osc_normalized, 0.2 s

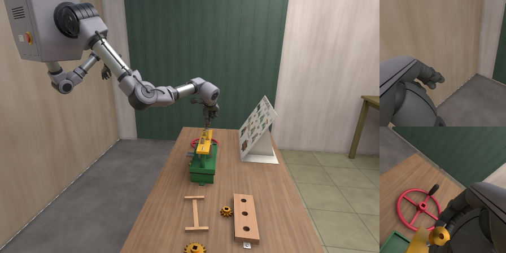R 518 -453 1004, 0 0 -100, 87 50 0, 21, tips 15 27 124, 22 64 126, 5 63 125, -12 43 56, -28 40 51. L 525 367 1171, 49 11 -86, 6 -99 -9, 96, tips 15 12 123, 26 -105 124, 5 -106 125, -16 -106 122, -40 -102 103. Base. Camera -423 -1095 1429, 73 59 -36, 63 -78 0

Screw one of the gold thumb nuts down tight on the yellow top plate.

[0.000, 0.000, -0.013, 0.022, 0.006, 0.000, 0.87, 0.000, 0.000, 0.000, 0.000, 0.000, 0.000, 0.000, 0.000, 0.000, 0.000, 0.000, 0.000, 0.000, 0.000, 0.000, 0.000, 0.000, 0.000, 0.000, 0.000, 0.000, -1.00, 0.000, 0.000, 0.000, 0.000, 0.000, 0.000, 0.000, 0.000, 0.000, 0.000, 0.000, 0.000, 0.000, 0.000, 0.000, 0.000, 0.000, 0.000]
